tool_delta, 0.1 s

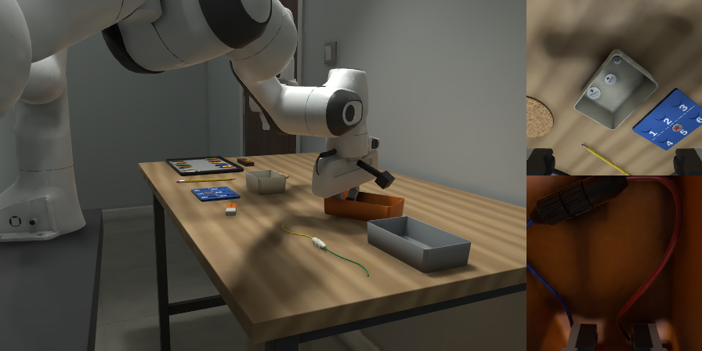R 182 244 936, 4 100 6, -70 7 -71, 22. L 33 87 1137, 0 100 0, -51 0 -86, 79. Camera 1048, 0 19 98, 100 0 0

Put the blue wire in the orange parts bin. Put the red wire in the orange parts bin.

R496502494 L500500500
